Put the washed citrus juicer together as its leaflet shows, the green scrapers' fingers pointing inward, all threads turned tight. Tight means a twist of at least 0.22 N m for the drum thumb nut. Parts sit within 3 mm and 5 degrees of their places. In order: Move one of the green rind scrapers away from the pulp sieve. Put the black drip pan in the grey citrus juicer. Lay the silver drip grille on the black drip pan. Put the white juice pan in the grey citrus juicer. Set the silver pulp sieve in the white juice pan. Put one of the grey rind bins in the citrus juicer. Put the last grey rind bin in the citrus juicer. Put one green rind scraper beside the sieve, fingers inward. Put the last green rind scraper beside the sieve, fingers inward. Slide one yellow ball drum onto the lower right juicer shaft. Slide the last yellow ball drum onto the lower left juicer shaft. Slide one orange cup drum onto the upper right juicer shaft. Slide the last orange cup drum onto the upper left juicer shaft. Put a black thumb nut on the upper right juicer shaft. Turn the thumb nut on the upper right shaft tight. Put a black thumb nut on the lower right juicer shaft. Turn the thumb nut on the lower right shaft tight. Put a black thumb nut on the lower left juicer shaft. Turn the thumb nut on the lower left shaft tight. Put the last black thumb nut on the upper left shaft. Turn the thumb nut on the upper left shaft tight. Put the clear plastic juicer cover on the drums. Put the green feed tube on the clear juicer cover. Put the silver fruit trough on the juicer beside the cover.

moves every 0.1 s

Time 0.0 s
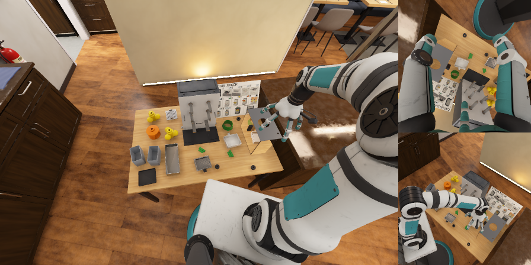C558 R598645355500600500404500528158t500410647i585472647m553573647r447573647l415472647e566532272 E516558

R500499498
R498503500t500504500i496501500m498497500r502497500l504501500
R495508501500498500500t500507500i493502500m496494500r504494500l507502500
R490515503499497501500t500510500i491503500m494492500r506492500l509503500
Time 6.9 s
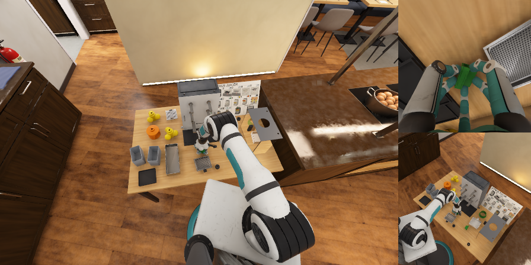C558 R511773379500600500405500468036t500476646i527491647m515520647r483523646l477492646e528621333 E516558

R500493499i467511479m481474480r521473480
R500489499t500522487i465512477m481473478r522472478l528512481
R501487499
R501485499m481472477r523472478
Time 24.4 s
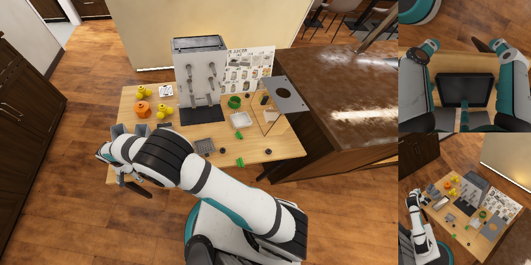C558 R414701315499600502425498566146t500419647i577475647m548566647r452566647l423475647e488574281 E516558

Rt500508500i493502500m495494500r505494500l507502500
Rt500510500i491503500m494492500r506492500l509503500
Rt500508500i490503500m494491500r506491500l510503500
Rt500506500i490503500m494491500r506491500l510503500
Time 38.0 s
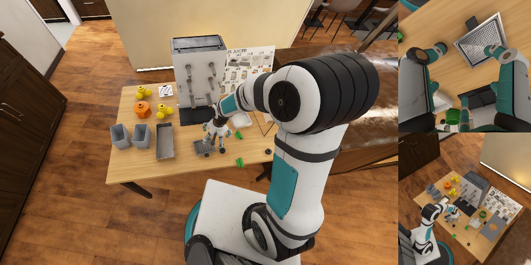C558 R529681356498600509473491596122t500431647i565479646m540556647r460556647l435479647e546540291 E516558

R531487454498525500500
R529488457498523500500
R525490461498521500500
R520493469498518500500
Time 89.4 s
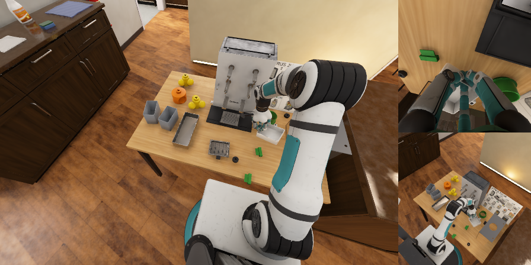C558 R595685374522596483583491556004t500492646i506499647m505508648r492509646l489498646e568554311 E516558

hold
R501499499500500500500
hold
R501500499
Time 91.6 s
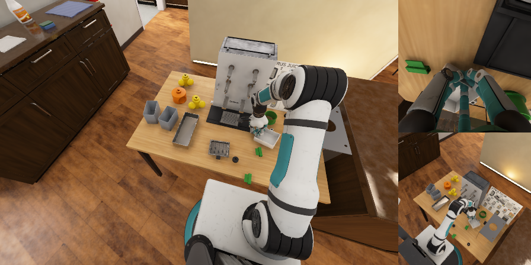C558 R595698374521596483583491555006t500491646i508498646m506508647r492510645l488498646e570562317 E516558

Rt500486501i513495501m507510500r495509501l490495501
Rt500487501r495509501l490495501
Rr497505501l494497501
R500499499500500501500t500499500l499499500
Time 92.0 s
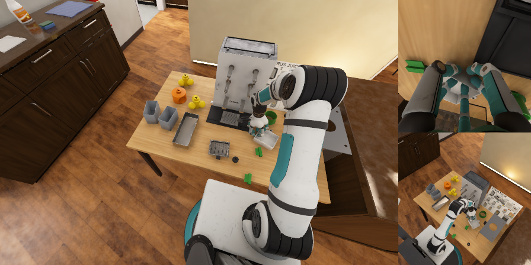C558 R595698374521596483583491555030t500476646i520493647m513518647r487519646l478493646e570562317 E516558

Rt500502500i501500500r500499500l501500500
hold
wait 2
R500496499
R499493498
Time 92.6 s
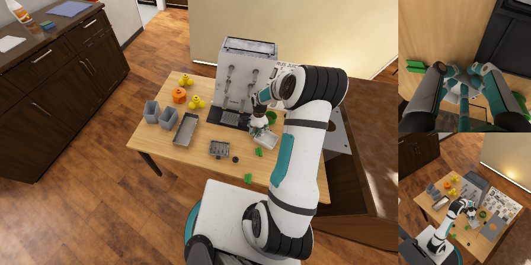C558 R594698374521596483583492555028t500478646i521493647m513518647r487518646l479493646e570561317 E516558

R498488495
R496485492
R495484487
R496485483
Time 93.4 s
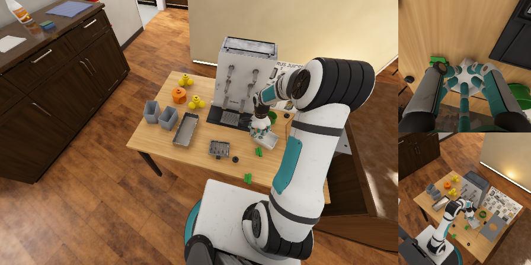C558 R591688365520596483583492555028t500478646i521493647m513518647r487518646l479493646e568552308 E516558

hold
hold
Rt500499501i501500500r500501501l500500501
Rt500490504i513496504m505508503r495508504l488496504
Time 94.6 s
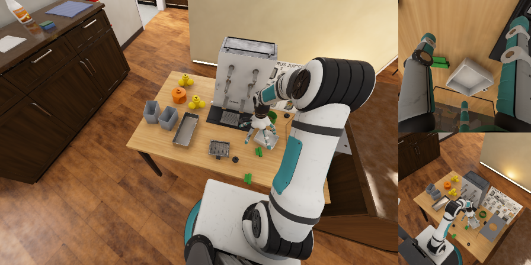C558 R591688365520596483583493555158t500408647i608465633m553572647r448572647l393465634e568552308 E516558

R503498502499495501500t500508500m497496500r503496500
R505497506499490502500t500510500m495493500r505493500
R508496511499484504500t500511500m494492500r506492500
R511495514498479505500t500510500m494491500r506492500
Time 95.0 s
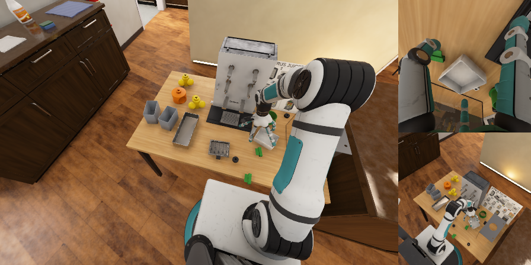C558 R594687369519597485571497571142t500421647i609465633m546564647r454564647l388464630e569552309 E516558

R513494517498475505500t500507500m494491500r506492500
R513494520498471505500t500505500m494491500r506491500
R513494521498470505500t500505500m493491500r506491500
R514494521499471505500t500506500m493491500r506491500
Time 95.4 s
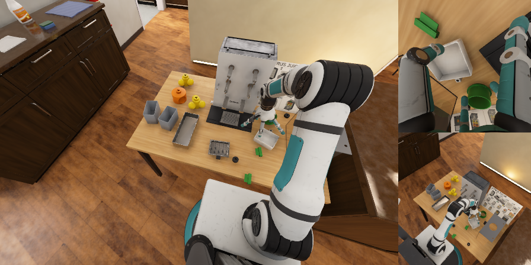C558 R600684379517598489534504594120t500429647i609465633m539553647r461554647l388464630e572555311 E516558

R514494521499470505500t500507500m493492500r507491500
R515494521499470505500t500508500m497497500r503497500
R517495521499471505500t500508500m498497500r503497500
R519497520499472505500t500508500r501498500
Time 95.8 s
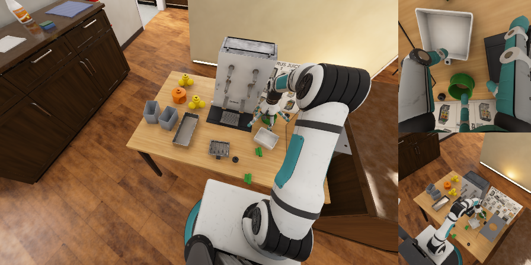C558 R606683389513599494489508599104t500439647i609465633m534548647r466548647l388464630e575558313 E516558

R524497521501476505500t500502499i503499497m496494499r504494499l500499500
R527497523502483506500t500497500i504499496m500499500r500499500l499500499
R527497523502492506500t500499500
R524498521503501506500t500501500m501501500r499501500l499500499
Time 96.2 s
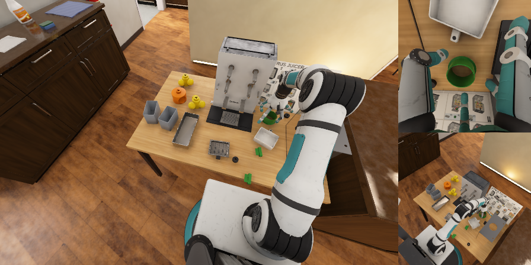C558 R617682399505600498468503595100t500439647i609465633m534546647r466546647l387464629e583566317 E516558

R517498515503506505500t500512499i503499498m495493499r505493499l502500502
R511498510502507503500t500501500i504498496m500501500r500501500l500499500
R505498505t500501500m500501500r500501500
R502499500500502501500m502504500r498504500l499500499
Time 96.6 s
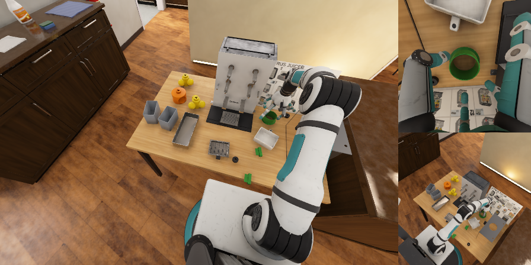C558 R621682403500600500475500597095t500443647i611464630m532544647r468544647l388463630e586571319 E516558

hold
Rm501501500r499501500
hold
hold
R500504499500498499500
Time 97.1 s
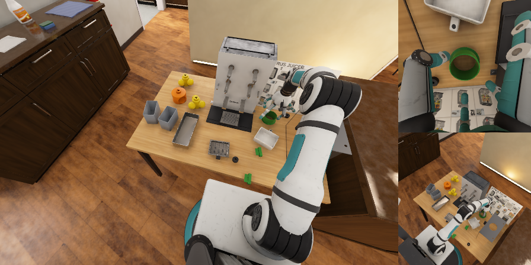C558 R621682403500600500476500597098t500443647i612463629m533546646r467546647l389464631e587572319 E516558

R500509499501497499500
R500514499501497500500
R501518498500497500500
R501519498500498500500
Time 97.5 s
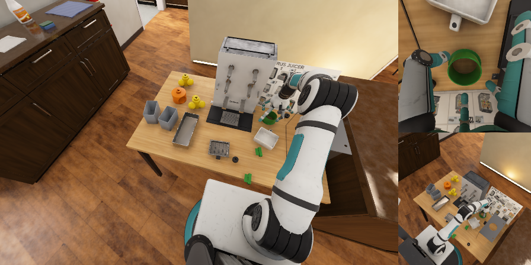C558 R621688403500600500472500596098t500443647i612463629m533546646r467546647l389464631e587574321 E516558

R500516499
R500511499501499500500
R500506499
R500503499500500500500
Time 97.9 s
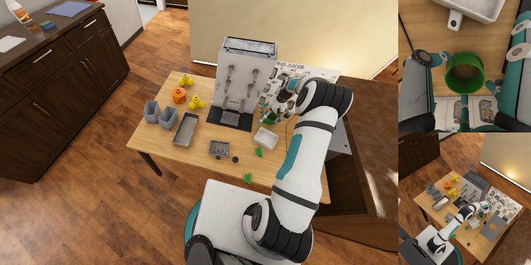C558 R621693403500600501470500595098t500443647i612463629m533546646r467546647l389464631e588577322 E516558

hold
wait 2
Rt500504500m498497500r502497500
Rt500507500m496494500r504494500
Rt500510500m494492500r506492500
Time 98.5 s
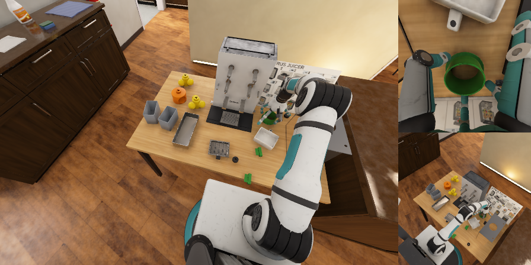C558 R621694403500600500470500596092t500446647i612463629m532544646r468544647l389464631e588577322 E516558

Rt500511500m493491500r507491500
Rt500502500m499498500r501498500
Rt500511497i497501503m494492498r506492498l501500500
Rt500520493i494502505m489485495r511485495l503501502
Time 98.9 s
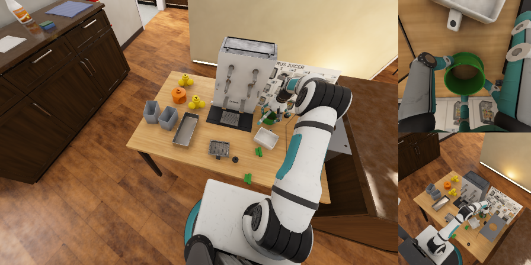C558 R621694403500600500470500596078t500453647i612463629m528538647r472538647l389464631e588577322 E516558

Rt500527490m485480492r515480492l505502505
R500497499i494502505l505502504
R500495499t500526491i494502505m486480493r514480493l504501503
R500492499i494502505l504501503
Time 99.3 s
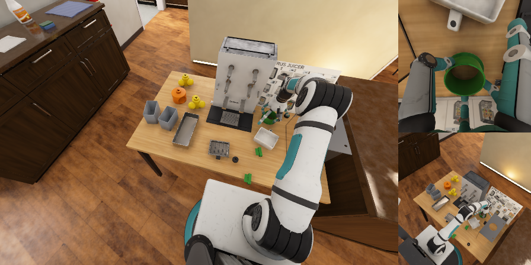C558 R621693403500600500470500596073t500456646i605465636m526536646r474537646l397467637e588577322 E516558

R500488499i494502504l505502503
R501485499i494502504r514480492l504501502
R501483499i494502504
R500485499i494502504l505501503
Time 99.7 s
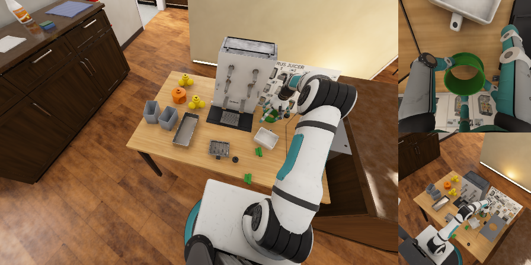C558 R621688403500600500470500596073t500456646i598468641m526536646r474537646l402468640e587574321 E516558

R500487499l506502504
R500491499
R500495499
Rl501500500
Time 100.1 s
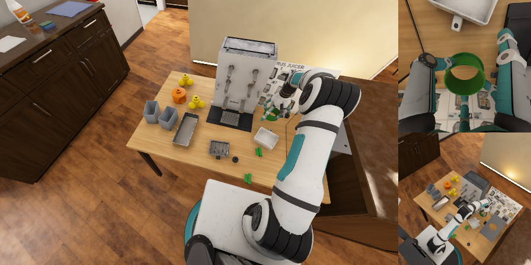C558 R621684403500600500470500596073t500456646i594469644m526536646r474537646l407470644e587572320 E516558

hold
hold
R499498502l501501500
R497496505l502501501
R496495507
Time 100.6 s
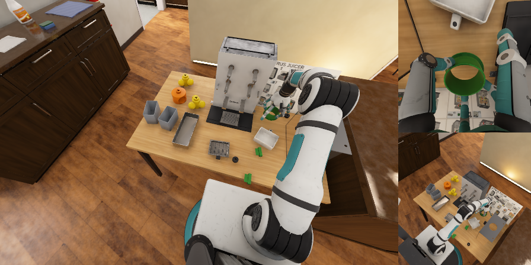C558 R621683404500600500470500596073t500456646i593469644m526536646r474537646l409470644e586572320 E516558

R496495507
R496495506
R496496505
R498497503
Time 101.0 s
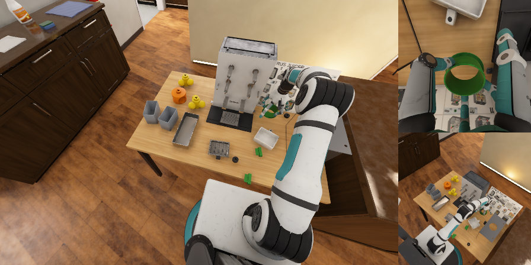C558 R619682407500600500470500596073t500456646i593469644m526536646r474537646l410471645e586574321 E516558

R500498500500500501500
hold
hold
R500502499
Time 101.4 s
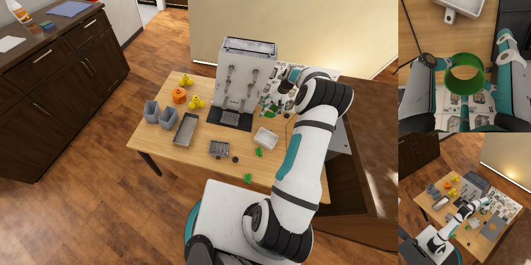C558 R619681407500600500470500596073t500456646i593469644m526536646r474537646l410471645e586574322 E516558

R500507499
R500511499
R501514499
R501516499
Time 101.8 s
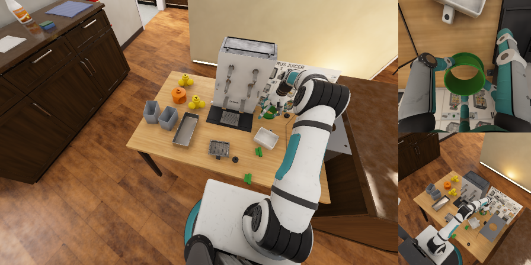C558 R619686407500600500470500596073t500456646i593469644m526536646r474537646l410471645e586577323 E516558

R500516499
R500513499
R500509499
R500506498500500499500
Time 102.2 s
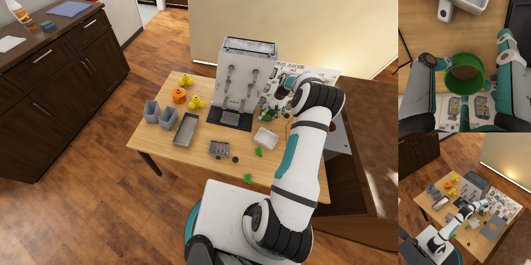C558 R619693407500600500470500596073t500456646i593469644m526536646r474537646l410471645e587580324 E516558

R500503499
R500501499
hold
hold
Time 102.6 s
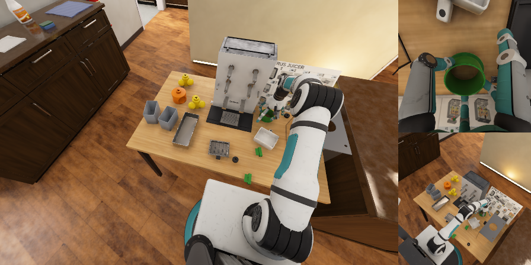C558 R619694407500600500470500595073t500456646i593469644m526536646r474537646l410471645e587580325 E516558

Rt500519494m489485495r511485495l501500500
Rt500507499m496495499r504495499
Rt500499500m500501500r500501500l499500500
Rl499500500
Rt500500499m500501500r500501500
Rt500500499m500501500r499500500
Rt500498500m502502500r498502500
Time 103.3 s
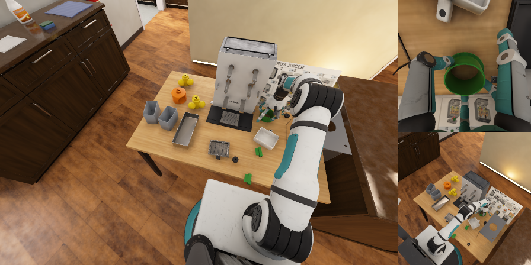C558 R619694407500600500470500595078t500454646i593469644m527538646r472539646l409471645e587580325 E516558

Rt500493500i506498496m505506500r496506500l493498496
Rt500489501i511497493m506508500r494508500l487496492
Ri514496490l487496492
Rt500495500i513496490r497503500l487496491
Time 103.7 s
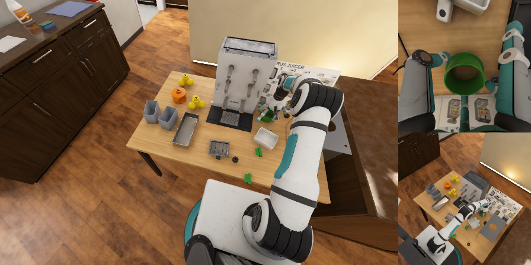C558 R619694407500600500470500596097t500443647i605466636m533545646r467546646l398467638e587580325 E516558

Rt500499500i508497493m501501500r499501500l489496491
Ri507498494l492497493
hold
Rl497499498
hold
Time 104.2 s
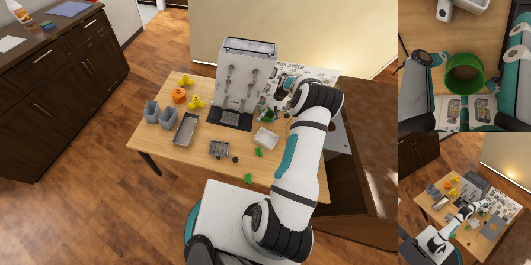C558 R619694407500600500470500596098t500443646i612464630m533546646r466546646l388463630e587580325 E516558

hold
R500495499
R500491499l499500499
R500485499500499500500
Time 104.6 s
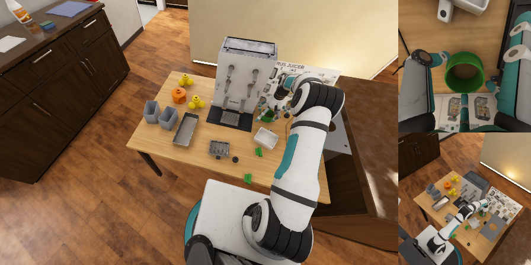C558 R619692407500600500470500596098t500443646i613464629m533546646r466546646l389464631e586579324 E516558

R500480497
R499474492501498500500l498499498
R498471486501496500500
R494471478500496499500
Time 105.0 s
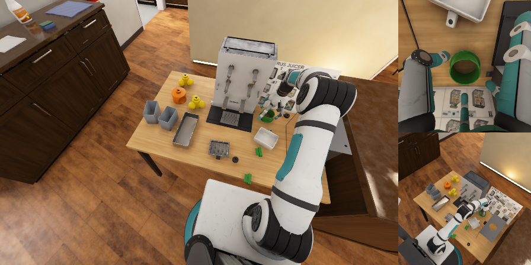C558 R618682404501600501467499594098t500443647i613464629m533546646r466546646l388463630e585571320 E516558

R489475472499497499500l499500499
R486480469499500500500
R487485469499502501500
R490489474500504501500
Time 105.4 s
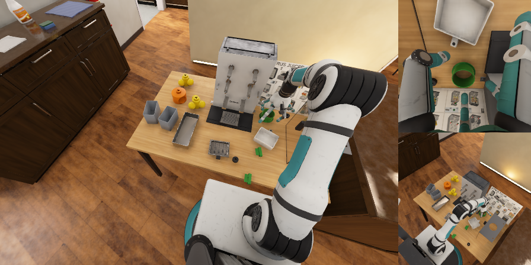C558 R614674393501600500466500594098t500443646i613464629m533546646r466546646l388464630e581557310 E516558

R493493481500505501500l498499498
R496497489
hold
Rl499500499
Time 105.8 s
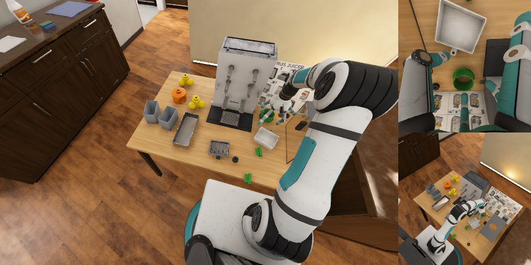C558 R611671387500600500470500595098t500443647i613464629m533546646r466546646l387463629e580553306 E516558

hold
hold
Rt500495502i496501503m503504502r497504502l503501503
Rt500488502i488504509m509513502r491513502l511503508
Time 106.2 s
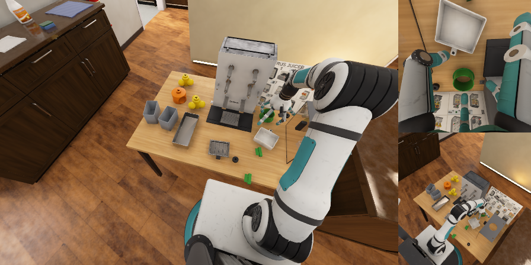C558 R611671387500600500470500595100t500442647i612464630m534547647r466547647l389464631e580553307 E516558

Rt500474501i479507514m515521501r485521501l520506513
Rt500475499i478507513m516522498r484522498l522507513
Rt500481498r489515498l516505509
Rt500491498l509503504
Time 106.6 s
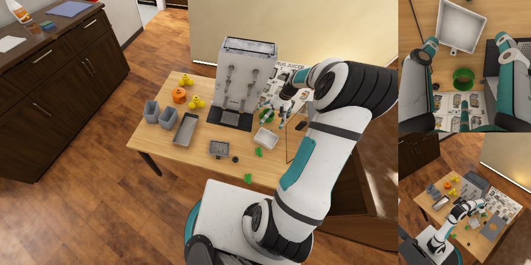C558 R611672387500600500470500595158t500413647i588471645m551571647r448572647l412471646e580553307 E516558

Rt500495499
Rt500498500m501501500
R501499499500501500500t500505500i497501501m499498500r501499500l502501500
R501499498500504500500t500511500i494502500m496495500r503496500l505502500
